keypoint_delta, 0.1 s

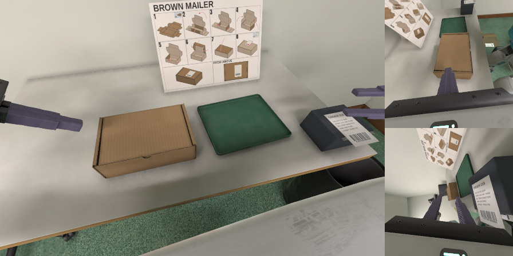R 400 274 293, -96 19 20, 13 95 -28, 44. L -276 296 241, 64 71 29, 41 0 -91, 0. Base. Head -16 52. Camera 1233, 0 79 62, 100 0 0

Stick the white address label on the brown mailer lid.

R500500500 L500500500 B500500497
